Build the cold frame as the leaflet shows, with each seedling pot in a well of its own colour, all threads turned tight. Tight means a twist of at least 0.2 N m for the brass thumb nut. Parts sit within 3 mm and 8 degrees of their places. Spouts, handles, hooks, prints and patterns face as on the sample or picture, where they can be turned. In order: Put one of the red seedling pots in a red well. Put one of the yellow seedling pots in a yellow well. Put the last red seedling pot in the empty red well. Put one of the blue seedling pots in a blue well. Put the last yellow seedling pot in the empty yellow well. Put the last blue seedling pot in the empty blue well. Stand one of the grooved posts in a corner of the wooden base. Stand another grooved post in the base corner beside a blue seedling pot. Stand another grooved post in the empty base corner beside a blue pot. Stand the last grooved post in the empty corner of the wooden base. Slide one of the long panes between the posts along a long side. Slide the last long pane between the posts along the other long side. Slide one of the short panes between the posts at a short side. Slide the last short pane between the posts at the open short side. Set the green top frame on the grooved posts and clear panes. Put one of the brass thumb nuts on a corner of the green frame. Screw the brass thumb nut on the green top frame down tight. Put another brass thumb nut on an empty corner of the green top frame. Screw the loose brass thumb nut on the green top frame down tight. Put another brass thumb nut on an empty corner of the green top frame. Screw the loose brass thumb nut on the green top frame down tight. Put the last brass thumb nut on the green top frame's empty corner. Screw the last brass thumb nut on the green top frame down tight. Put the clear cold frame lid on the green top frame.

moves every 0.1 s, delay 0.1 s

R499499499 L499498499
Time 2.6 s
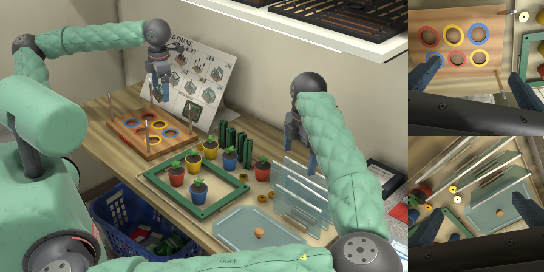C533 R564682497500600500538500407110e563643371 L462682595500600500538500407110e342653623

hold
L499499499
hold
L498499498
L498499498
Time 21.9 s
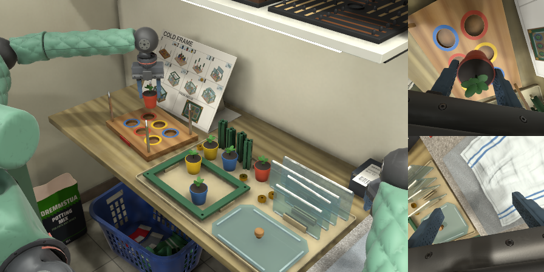C533 R596671421515594531540523411110e535670301 L447699621500600499599500512054e322652604

L491534522e502512503
L495527511e503507502
L498514503501500500500
L499505500
hold
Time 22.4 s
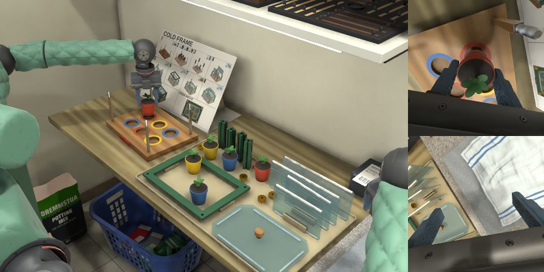C533 R596671421515594531540523411110e535670301 L445711627500600499599500515054e320656605

hold
L498502499
L498506498
L498508499
L499508499
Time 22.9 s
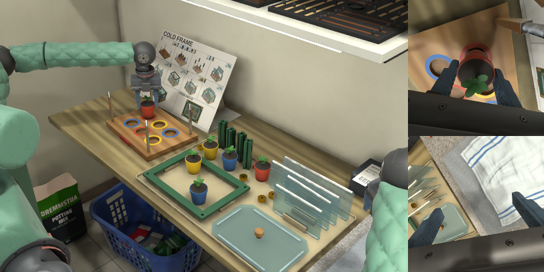C533 R596671421515594531540523411110e536670301 L445714627500600500599500515054e320657605

L499508500
L499508500
hold
hold
L499499500
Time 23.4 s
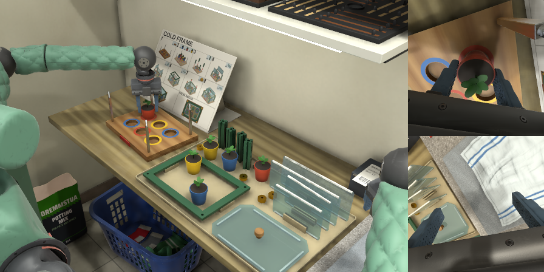C533 R596671421515594531540523411110e536670301 L445717627500600500599500515054e320658605

hold
L499499500500500500509
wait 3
L499497499
L499489499
L499480500
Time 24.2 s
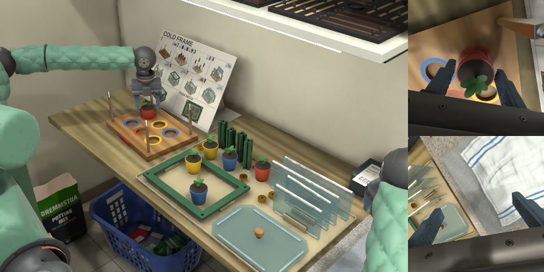C533 R596671421515594531540523411110e536670301 L445717627499600500599501515063e320658605

L500471499e505489499
L501468495
L508472483500502500500
L515480470500504500500
L522486459500508500500e524488502
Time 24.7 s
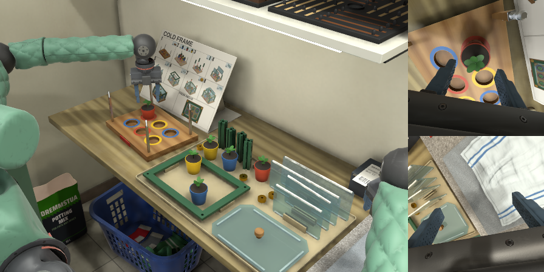C533 R596671421515594531540523411110e535670301 L448703622500600500599500513063e323652605

L525489454500513500500e528487502
L526491451500515500500e531488502
L525493451500516500500e532489501
L525494451499516499500e535488500
L526495451499516499500
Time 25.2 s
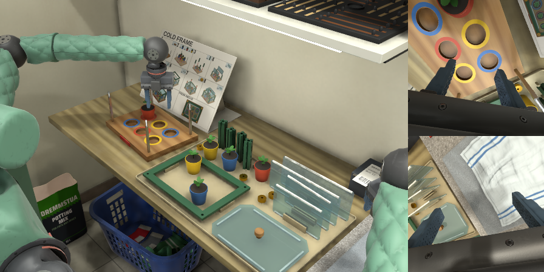C533 R596671421515594531540523411110e536670301 L461699598500600500599501489063e337645605

L525495452499516500500
L526496451500517500500
L526497451500517500500e542490497
L526498451500516499500e544489495
L525498452499515499500e544492494
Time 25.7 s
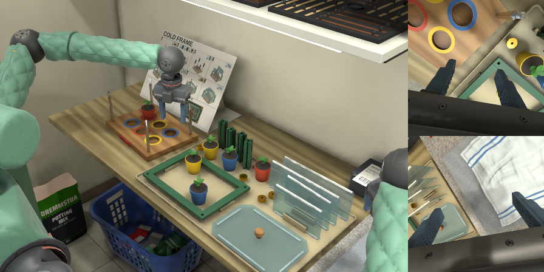C533 R596671421515594531540523411110e536670301 L476697573499600500592501460063e355640604

L525500451499516500500e546495494
L524504454500513500500e546496493
L522507459500509499500e543498492
L515511471e532501494
L507512484499502500500e522506497
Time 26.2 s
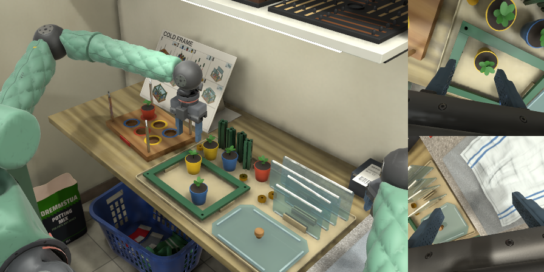C533 R596671421515594531540523411110e536670301 L490700549500600500580500441063e375637601

L501507494
L499502498
hold
hold
L499507500500499499505
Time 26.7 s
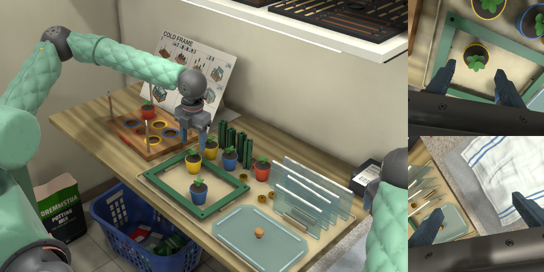C533 R596671421515594531540523411110e536670301 L491703546500600500580500440063e377638601

L499517500
L498528501
L498533501e509516503
L499529500e510512501
L499519499e508509501
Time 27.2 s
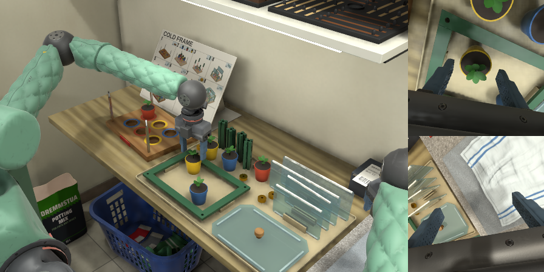C533 R596671421515594531540523411110e536670301 L491715547500600500580499441068e378644602

L499508500e507507500
hold
hold
hold
L498499500500500500483
hold
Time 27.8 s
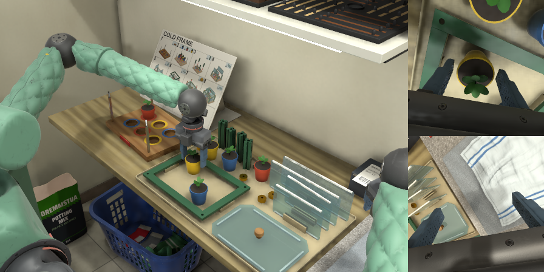C533 R596671421515594531540523411110e536670301 L491719546500600500580499441068e379645603

hold
hold
L499497500
L499489501
L497478504
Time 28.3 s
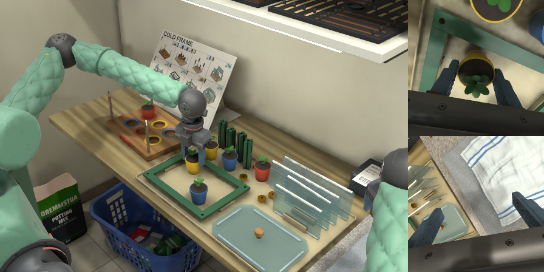C533 R596671421515594531540523411110e536670301 L491719546500600500580499441054e378644603

L491469515500503500500
L485466526500506500500
L481473534500512500500e474499505
L480484536500517500500e476504505
L480492538500519500500e475509506
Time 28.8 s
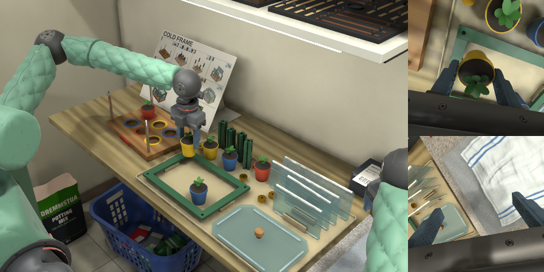C533 R596671421515594531540523411110e536669301 L485705558500600500572499431054e365643604

L480497538500519500500e476512506
L481499537500519500500e477511505
L480501537501520500500
L480503537501520500500
L480504537500519500500
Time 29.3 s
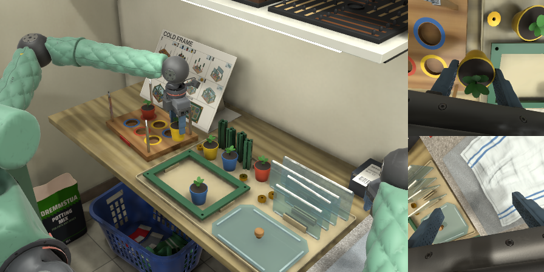C533 R596671421515594531540523411110e536670301 L475705577500600500543500410054e350649607

L480504537500519500500
L480504537500520500500e481511502
L480505536501520500500e483509501
L480504537501519500500e483509501
L480505537500518500500e484511501
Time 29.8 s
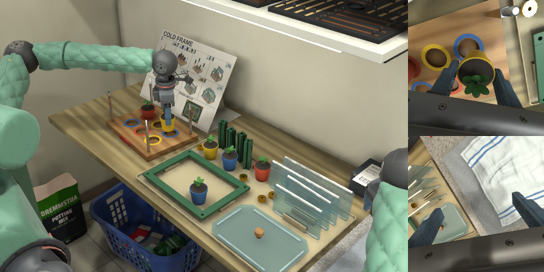C533 R596671421515594531540523411110e535670301 L465708597500600500509500400054e337655608

L480506538500516500500e485511501
L483507532500511500500e489508500
Re503496504 L488505521e494505500
L493503511
hold
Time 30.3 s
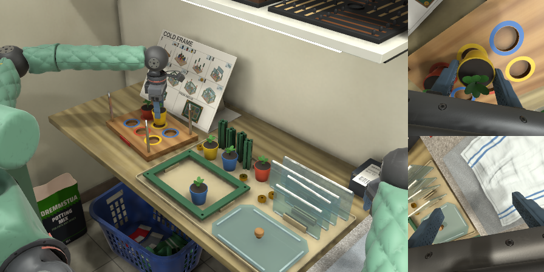C533 R596671421515594531540523411110e535669300 L457711612500600499490499401054e330658607

hold
hold
L499502499
L499506499
L498509500
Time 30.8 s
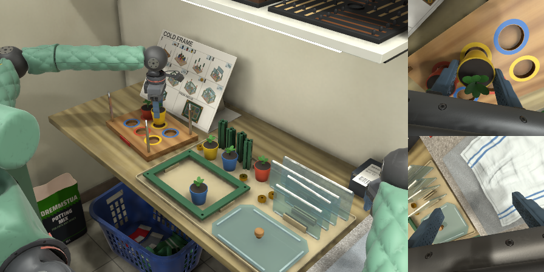C533 R596671421515594531540523411110e535669300 L457713612500600500490500401054e330659607

L498509500
L499508500
L499507500
L499504500
hold
